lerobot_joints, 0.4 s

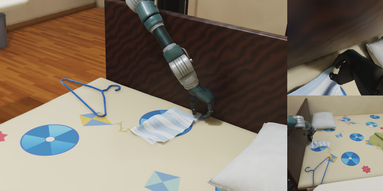R joints 70 11 -124 44 -34 36 102, 581 -6 28, -5 -9 -99, 17 98 -10, 21, tips 15 29 125, 21 64 125, 4 65 125, -12 65 121, -28 67 110. Torso joints 514. Camera 1916 -428 805, -88 13 -46, 14 99 2
{"j1.pos": 69.8, "j2.pos": 11.4, "j3.pos": -123.9, "j4.pos": 44.5, "j5.pos": -33.7, "j6.pos": 35.6, "j7.pos": 102.3, "grip.pos": 22, "thumb_x.pos": 15.3, "thumb_y.pos": 28.9, "thumb_z.pos": 124.6, "index_x.pos": 21.0, "index_y.pos": 64.4, "index_z.pos": 125.1, "middle_x.pos": 3.9, "middle_y.pos": 64.7, "middle_z.pos": 125.2, "ring_x.pos": -12.4, "ring_y.pos": 64.9, "ring_z.pos": 121.4, "little_x.pos": -28.0, "little_y.pos": 66.9, "little_z.pos": 109.5, "t1.pos": 513.7}

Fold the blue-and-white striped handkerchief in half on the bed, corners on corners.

{"j1.pos": 78.9, "j2.pos": 19.7, "j3.pos": -128.0, "j4.pos": 59.8, "j5.pos": -34.3, "j6.pos": 27.8, "j7.pos": 112.1, "grip.pos": 21, "thumb_x.pos": 15.4, "thumb_y.pos": 28.7, "thumb_z.pos": 124.5, "index_x.pos": 21.3, "index_y.pos": 64.8, "index_z.pos": 125.2, "middle_x.pos": 3.9, "middle_y.pos": 65.3, "middle_z.pos": 125.3, "ring_x.pos": -12.4, "ring_y.pos": 65.3, "ring_z.pos": 121.4, "little_x.pos": -27.9, "little_y.pos": 67.0, "little_z.pos": 109.5, "t1.pos": 513.7}
